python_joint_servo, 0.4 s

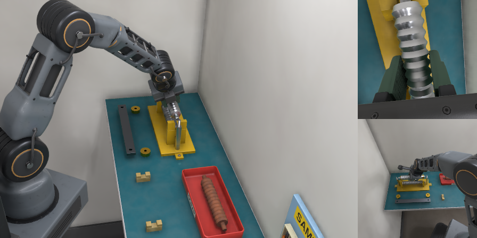R joints 27 24 108 30 24 91, 540 -203 123, 49 -2 -87, 52 -80 31, 33. Torso joints 469. Camera -534 -579 898, 76 24 -60, 35 -94 6
arm.servo_j([0.475, 0.418, 1.880, 0.532, 0.424, 1.587])
arm.gripper.move(0.033)
torso.move(0.469)

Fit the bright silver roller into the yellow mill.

arm.servo_j([0.477, 0.428, 1.884, 0.552, 0.410, 1.563])
arm.gripper.move(0.015)
